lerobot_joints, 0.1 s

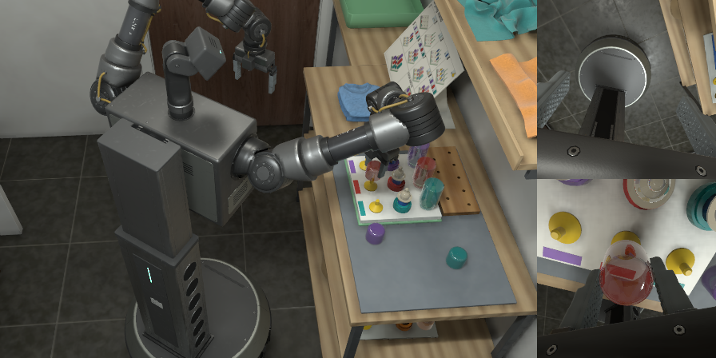R joints -35 130 20 124 -55 15 -8, 409 -429 123, 0 0 -100, -41 -91 0, 48. L joints 152 -4 -123 110 -31 46 -149, 387 -9 286, 0 0 -100, 0 -100 0, 110. Torso joints 674. Base. Camera -781 -737 1458, 56 32 -76, 52 -85 2
{"right_j1.pos": -34.8, "right_j2.pos": 129.9, "right_j3.pos": 20.2, "right_j4.pos": 124.0, "right_j5.pos": -54.9, "right_j6.pos": 15.1, "right_j7.pos": -8.1, "right_grip.pos": 44, "left_j1.pos": 152.2, "left_j2.pos": -4.0, "left_j3.pos": -122.7, "left_j4.pos": 110.5, "left_j5.pos": -31.2, "left_j6.pos": 46.1, "left_j7.pos": -148.9, "left_grip.pos": 100, "t1.pos": 673.7, "forward.pos": 0.0, "left.pos": 0.0, "turn_left.pos": 0.0}

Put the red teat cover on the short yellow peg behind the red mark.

{"right_j1.pos": -36.0, "right_j2.pos": 129.6, "right_j3.pos": 20.2, "right_j4.pos": 124.2, "right_j5.pos": -54.1, "right_j6.pos": 13.7, "right_j7.pos": -7.9, "right_grip.pos": 40, "left_j1.pos": 152.2, "left_j2.pos": -3.8, "left_j3.pos": -122.7, "left_j4.pos": 110.7, "left_j5.pos": -31.1, "left_j6.pos": 46.0, "left_j7.pos": -148.8, "left_grip.pos": 100, "t1.pos": 673.8, "forward.pos": 0.0, "left.pos": 0.2, "turn_left.pos": 0.0}
